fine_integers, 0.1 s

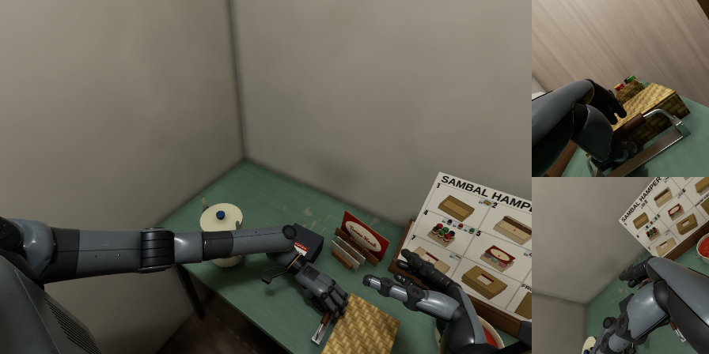R 472 -220 1247, 19 96 -19, 88 -26 -41, 96, tips 17 -13 122, 29 106 123, 6 107 125, -18 107 121. L 531 -133 863, -4 -56 -83, 1 83 -56, 39, tips 17 -19 124, 26 -74 124, 6 -75 124, -15 -75 121. Base. Camera 188 -210 1627, 58 49 -65, 63 -78 -3
47236,-21980,124745,-16620,-8497,-9555,9600,1683,-1271,12193,2906,10597,12349,560,10700,12461,-1797,10680,12108,53137,-13347,86294,-377,-29726,9121,3885,1715,-1909,12387,2603,-7433,12446,560,-7455,12450,-1507,-7464,12075,0,0,0

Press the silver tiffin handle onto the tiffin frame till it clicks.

47225,-21940,124760,-16618,-8502,-9556,9600,1682,-1266,12195,2905,10594,12350,560,10697,12462,-1797,10676,12109,53199,-13313,86353,-369,-29753,9101,3771,1722,-2071,12386,2608,-7329,12446,560,-7303,12451,-1511,-7358,12075,-6,0,2
